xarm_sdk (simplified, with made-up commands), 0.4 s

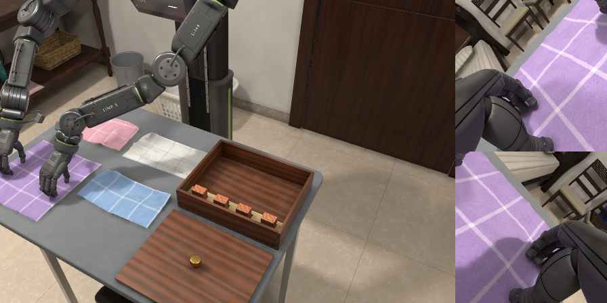R 609 -227 15, 1 1 -100, 98 17 2, 42, tips 13 12 105, 17 66 105, 3 66 105, -10 67 102, -23 68 92. L 607 -55 14, 2 0 -100, -99 15 -2, 42, tips 13 -12 105, 18 -66 105, 3 -66 105, -11 -66 102, -23 -68 91. Base. Camera 1071 759 848, -66 -36 -66, -48 88 0
right.set_servo_cartesian([609.1, -227.3, 14.6, 179.1, -0.3, 100.0])
right.set_gripper_position(438)
right.move_thumb(12.7, 12.2, 104.5)
right.move_index(17.4, 66.3, 105.2)
right.move_middle(3.4, 66.5, 105.3)
right.move_ring(-10.2, 66.6, 101.9)
right.move_little(-23.3, 68.1, 91.7)
left.set_servo_cartesian([607.1, -54.7, 14.5, -178.7, 0.2, -98.5])
left.set_gripper_position(439)
left.move_thumb(12.8, -11.9, 104.7)
left.move_index(17.9, -65.9, 105.4)
left.move_middle(3.0, -66.1, 105.1)
left.move_ring(-10.5, -66.4, 102.4)
left.move_little(-23.2, -68.2, 91.4)
base.move(0.0, 0.0, 0.0)

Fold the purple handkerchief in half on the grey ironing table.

right.set_servo_cartesian([608.9, -225.4, 15.6, 179.1, -0.3, 99.9])
right.set_gripper_position(441)
right.move_thumb(12.7, 11.9, 104.5)
right.move_index(17.8, 66.8, 105.2)
right.move_middle(3.4, 66.7, 105.2)
right.move_ring(-10.1, 66.3, 102.1)
right.move_little(-23.7, 68.0, 91.9)
left.set_servo_cartesian([606.5, -52.5, 14.2, -178.7, 0.2, -98.5])
left.move_thumb(12.5, -11.3, 104.3)
left.move_index(17.9, -66.4, 105.3)
left.move_little(-23.1, -68.2, 91.4)
